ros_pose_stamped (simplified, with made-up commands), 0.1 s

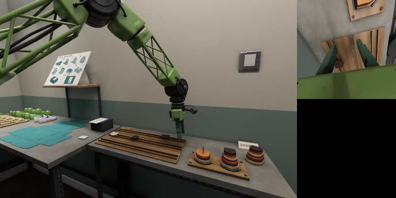R 957 -136 77, 4 -11 -99, -92 -40 0, 57. Base. Camera 408 -524 357, 65 75 -14, 76 -65 -2
pose: {position: {x: 0.9566, y: -0.1364, z: 0.0769}, orientation: {x: 0.836, y: -0.546, z: 0.047, w: 0.033}}
gripper: {position: 0.0572}
base: {forward: 0.0000, left: 0.0000, turn_left: 0.000}

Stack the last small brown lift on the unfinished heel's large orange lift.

pose: {position: {x: 0.9654, y: -0.0762, z: 0.0710}, orientation: {x: 0.837, y: -0.546, z: 0.025, w: 0.018}}
base: {forward: 0.0001, left: -0.0001, turn_left: 0.000}
